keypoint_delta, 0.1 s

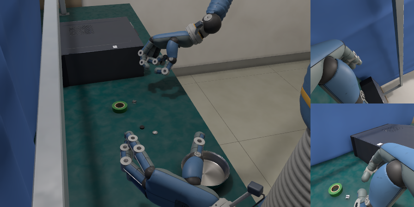R -11 648 1160, -42 76 -50, -83 -9 55, 10, tips 29 48 175, 32 99 178, 11 70 119, -18 64 106. L 30 546 615, -9 -7 99, 100 2 9, 154, tips 26 17 196, 37 -167 199, 7 -168 200, -22 -169 194. Camera 765, 1 57 82, 100 -1 0

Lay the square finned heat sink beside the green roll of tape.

R456530474523521520530525515t500501500i499502501m500500501r500500500 L500500500500500500500500500
